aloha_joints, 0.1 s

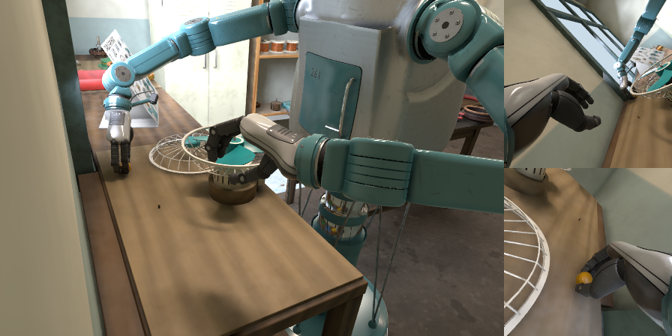R joints 79 36 -90 62 115 -48 -60, 587 -198 24, 0 0 -100, 34 94 0, 23, tips 15 26 125, 21 64 126, 4 65 125. L joints 24 63 -22 109 -48 36 111, 490 213 206, 35 -60 -72, -36 62 -70, 28, tips 15 -25 125, 21 -68 125, 4 -69 125. Torso joints 278. Base. Camera 684 630 440, -44 -77 -46, -89 46 6
[0.420, 1.105, -0.376, 1.906, -0.831, 0.624, 1.932, 0.29, 0.015, -0.025, 0.125, 0.021, -0.068, 0.125, 0.004, -0.069, 0.125, 1.377, 0.636, -1.575, 1.086, 1.998, -0.843, -1.048, 0.24, 0.015, 0.026, 0.125, 0.021, 0.064, 0.126, 0.004, 0.065, 0.125, 0.278, 0.000, 0.000, 0.000]

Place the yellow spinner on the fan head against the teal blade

[0.420, 1.106, -0.376, 1.906, -0.831, 0.624, 1.932, 0.30, 0.015, -0.025, 0.125, 0.021, -0.068, 0.125, 0.004, -0.068, 0.125, 1.378, 0.637, -1.575, 1.088, 1.998, -0.843, -1.047, 0.09, 0.016, 0.039, 0.121, 0.021, 0.055, 0.123, 0.004, 0.062, 0.124, 0.278, 0.000, 0.000, 0.000]
